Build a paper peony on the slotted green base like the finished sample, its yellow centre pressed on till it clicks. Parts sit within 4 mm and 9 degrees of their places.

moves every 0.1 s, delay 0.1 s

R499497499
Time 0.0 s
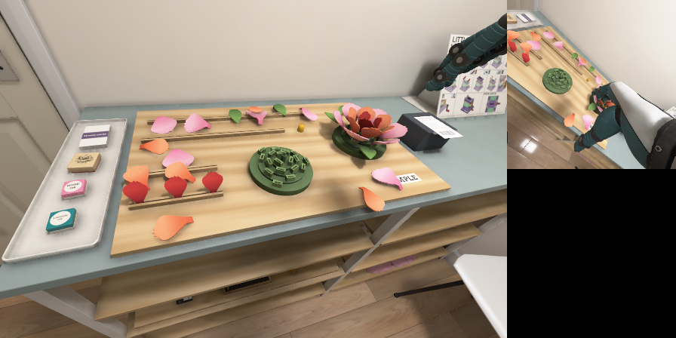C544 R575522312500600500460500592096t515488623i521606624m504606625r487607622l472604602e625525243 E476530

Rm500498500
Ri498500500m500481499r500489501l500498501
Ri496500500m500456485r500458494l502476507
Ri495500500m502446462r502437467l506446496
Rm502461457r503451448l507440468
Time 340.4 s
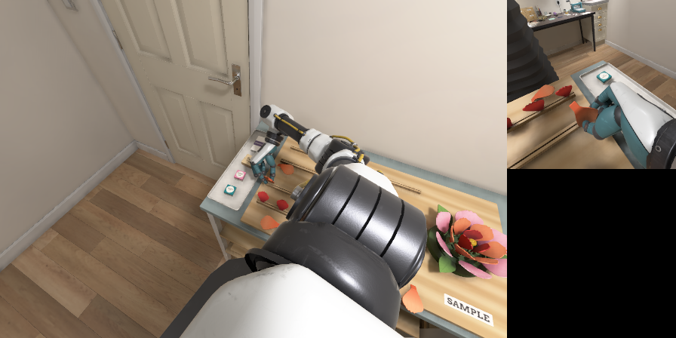C553 R513664362522577440404509475005t513526624i517549624m506543570r490540563l478540556e554599330 E447553

hold
R499498497
R499498497
R499497497
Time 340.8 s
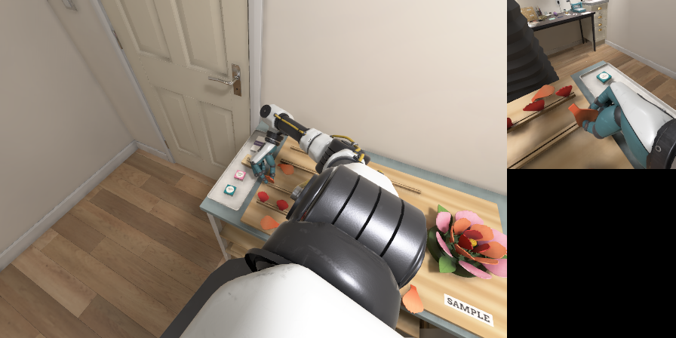C553 R513663361522577440404509475004t513526625i518546624m506543569r490541562l478539556e554599330 E447553

R499495497t505510498i500498499
R499494497
R499494497
R498493497t504509498l501501499
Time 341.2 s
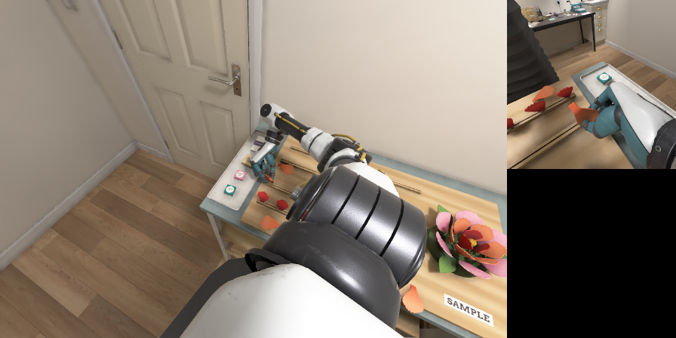C553 R513662361522577440404509475001t515529624i518546624m506543569r490541561l478539556e556598330 E447553

R499493498t499506498i501494497m500501499r500500499
R500493499t498506498i501491496m500501498r500500498l500501498
R500494500t499507498i501491496
R500490500t500509498i501491497m500500498r500501498
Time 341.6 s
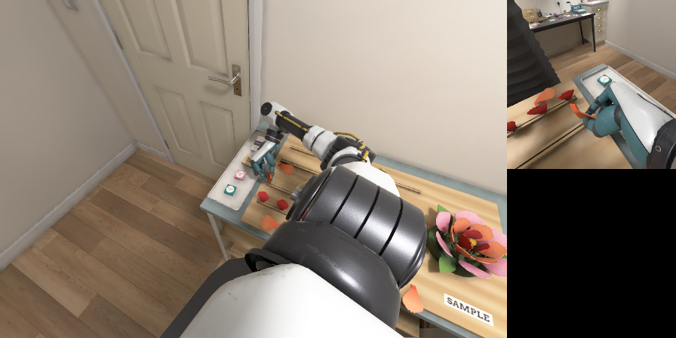C553 R513660361522577440403508475000t515532623i518545623m506544568r490541560l478541554e557597330 E447553

R499482499t501510497i502490496m500500498l500500499
R500471498t501512497i502489495m500500498r500501498l500500499
R500459499t502515496i503486493m500500498l500501498
R500455499t502517495i503486493r499501498
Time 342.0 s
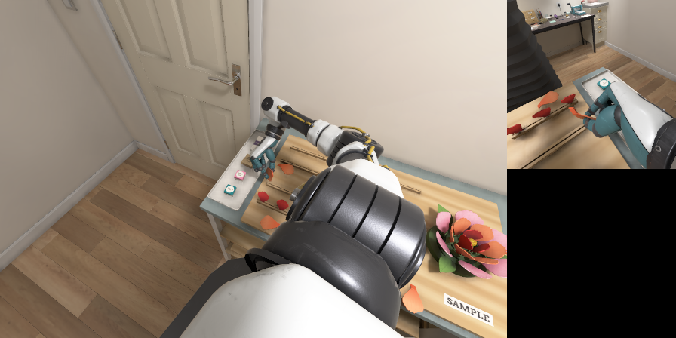C553 R513652361522577440404508475000t515532624i518544623m506544565r490542558l478541553e563588333 E447553

R499456499
R499468498m500501498
R499483498
hold
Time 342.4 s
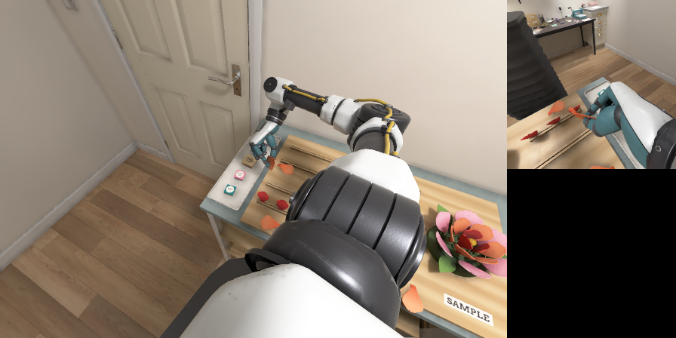C553 R513637361522577440404509475000t515533624i518544623m506545563r489543557l478542552e568575336 E447553

R500499499
hold
hold
hold
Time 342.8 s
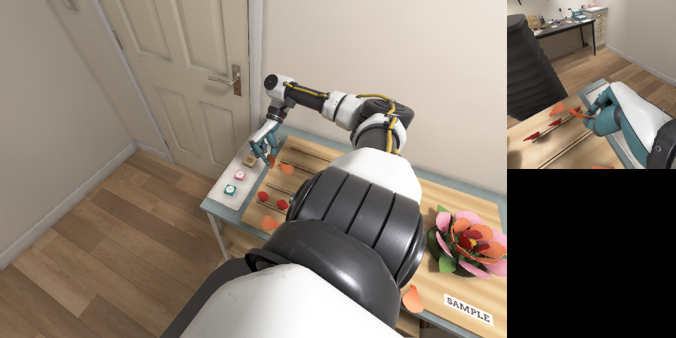C553 R513637361522577440403508475000t515533624i518544623m506545563r489543557l478542552e568575336 E447553

hold
R500499500
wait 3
R499498498 B500500499
B501501492
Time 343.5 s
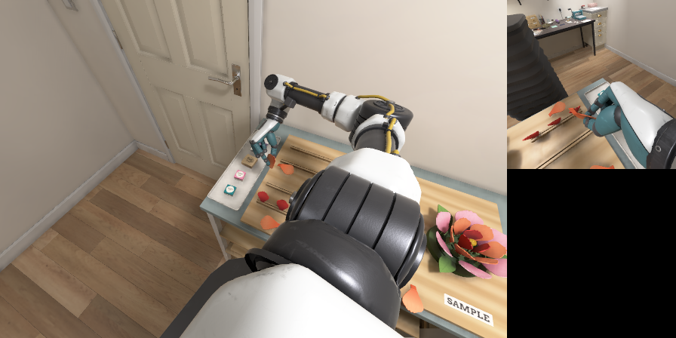C553 R513637361522577440403508475000t515533624i518544623m506545563r489543557l478542552e568576336 E447553

B503502480
B505503465
B507504452
B508504442
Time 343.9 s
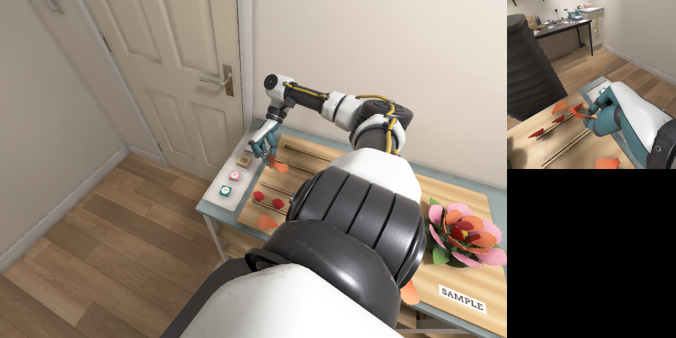C553 R513637361522577440403508475000t515533624i518544623m506545563r489543557l478542552e569576334 E447553

B509505435
B510505429
B511506428
B510505430
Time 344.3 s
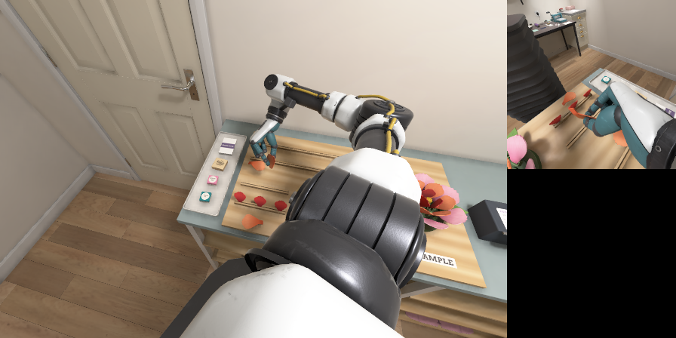C553 R513637361522577440403508475000t515533624i518544623m506545563r489543557l478542552e570576334 E447553

B509505434
B509505441
B507504452
B505502464
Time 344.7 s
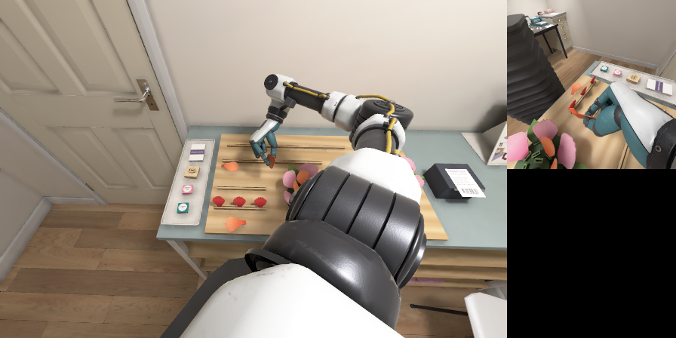C553 R513637361522577440403508475000t515533624i518544623m506545563r489543557l478542552e569576335 E447553

B503502477
hold
hold
hold
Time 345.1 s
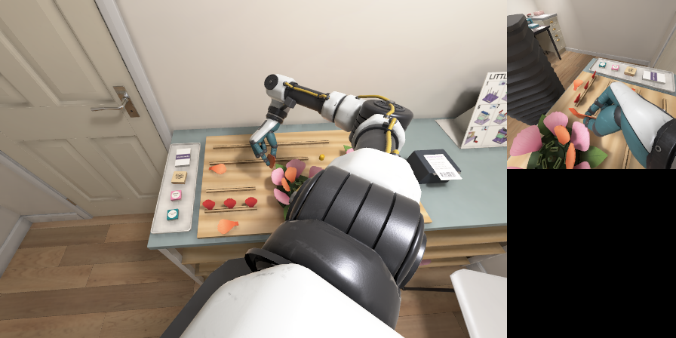C553 R513637361522577439403508475000t515533624i518544623m506545563r489543557l478542552e568576336 E447553

hold
R494504502507495496500t503515495i502488494r500500499l500500499
R489509506514491492500t503513496i502490495
R485511509520489489500t503511497i502491496
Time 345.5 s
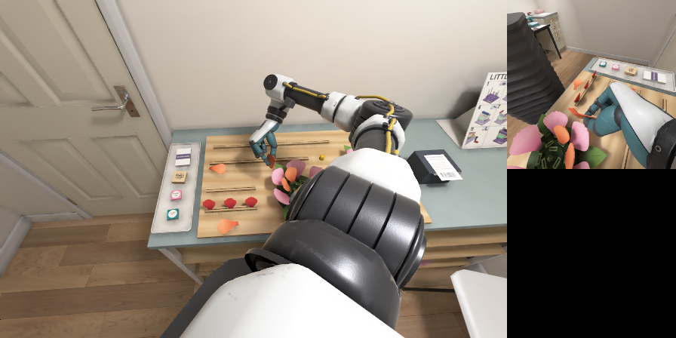C553 R512639362527579445405513472000t515533624i518544623m506545563r489543556l478542551e565580335 E447553

R486510509524488487500t502510497i501492496l501500500
R488510509526488487500t502509498i501492497
R490509508527488488500
R493509507528489488500t502508498
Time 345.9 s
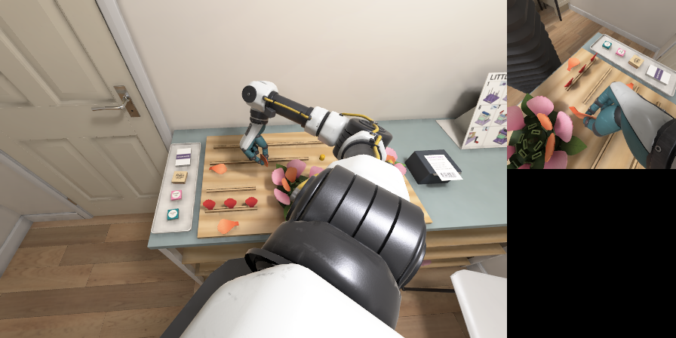C553 R508644368548585478415539466000t515533624i518545624m506545563r490543556l478542551e561592332 E447553

R494509506528489489500
R495510504528491490500i501493497
R497513503527492491500
R498522501522494493500
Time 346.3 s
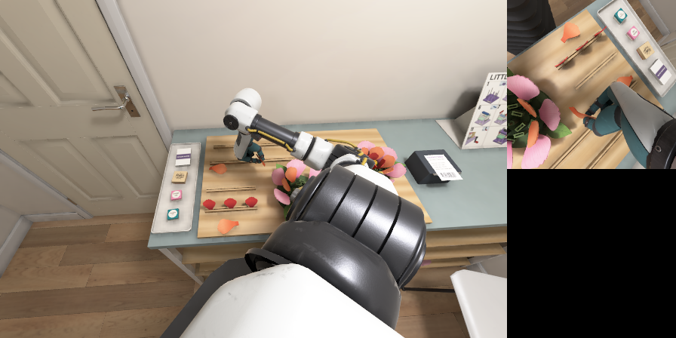C553 R506648372560578518426562475000t515533624i518545624m506545563r490543556l478542551e555607322 E447553

R499531500516495495500t502507498
R500533499509497497500
R501527499
R501516499
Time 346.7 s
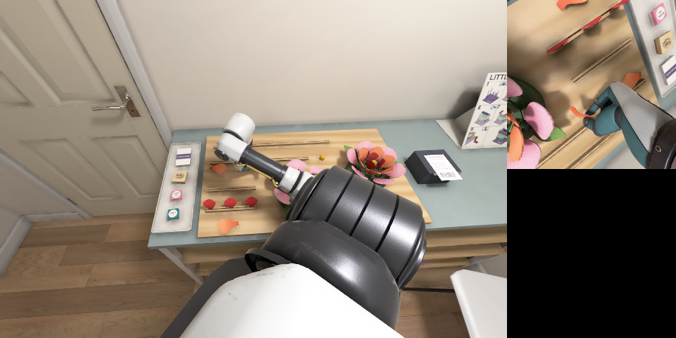C553 R506659373563570535431570484000t515533624i518545624m506545563r490543556l478542551e549619311 E447553

hold
hold
hold
R500499500t501506499i501495498
Rt500502499i500498499
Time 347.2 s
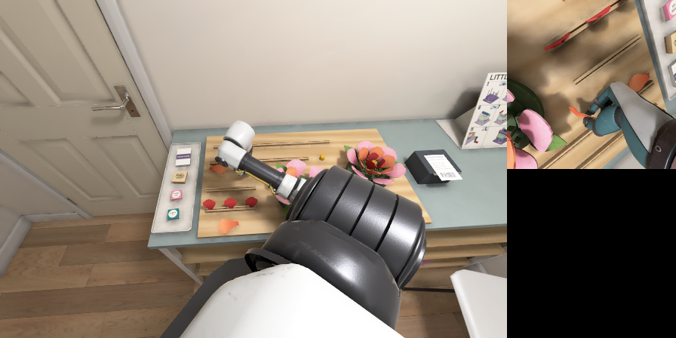C553 R506662373563569535431571484000t515533624i518545624m506545563r490543556l478542551e548619310 E447553

Rt500499500i500501500
Rt500497500i499503501
Rt500495500i499505501
Rt500488500i497523502m500499505r500498504l500498504
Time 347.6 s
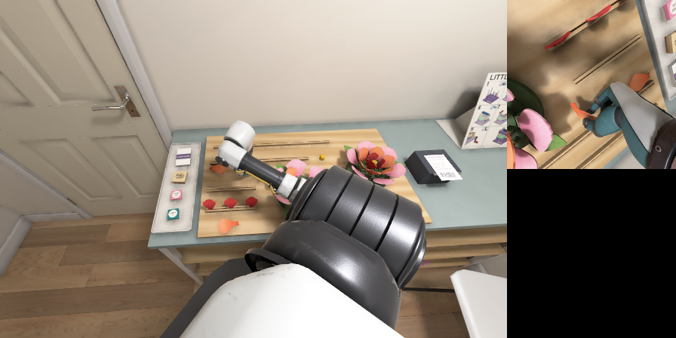C553 R506662373563569535431571484003t515529624i517549625m506545563r490543556l478542551e549619310 E447553

R499497500t500493500i498519501m500498507r500499504l500499503
R499494500t500499500i499512500m500499504r500500505l501498505
R499491500t500505500m500498504r500499505l501500503
R500489499m500499504r500499505l500500503
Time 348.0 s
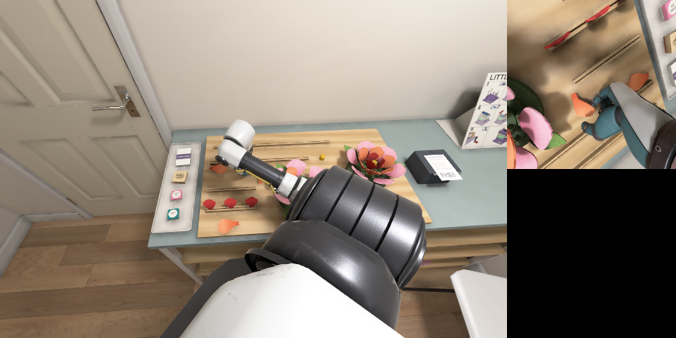C553 R506660374563569536431571484015t515525624i515566625m506543569r490541562l478540556e549618311 E447553

R500487499499500500500r500499503l500500502
R500483499m500500502r500500502
R499474499m500501502l501500501
R499467499l501500501
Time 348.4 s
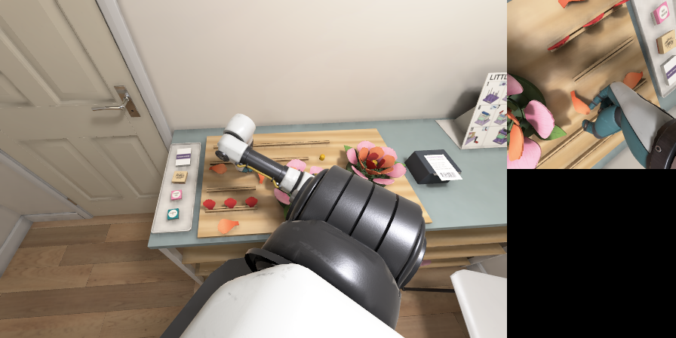C553 R507654373563570535431570483013t515527624i515567625m506542573r490540565l478540558e551615314 E447553

R499460499
R499460499
R500473499l500499501
hold
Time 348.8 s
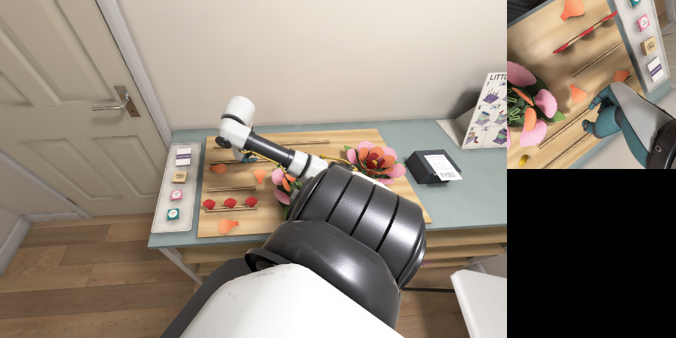C553 R506640373562570535431570483013t515527624i515567625m506543574r490541566l479539559e556607322 E447553

R499498499
hold
hold
hold
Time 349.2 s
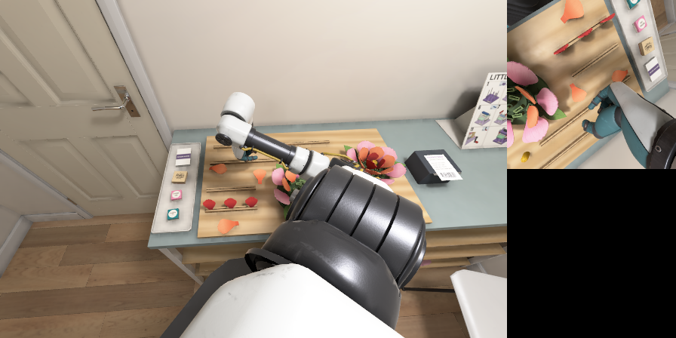C553 R506640373563570535431570483013t515527624i515567625m506543574r490541566l478539560e556607322 E447553

hold
R499499500
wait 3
R497503503494503504500t500491500i500509500
R496507506487506508500
R497510508481509511500
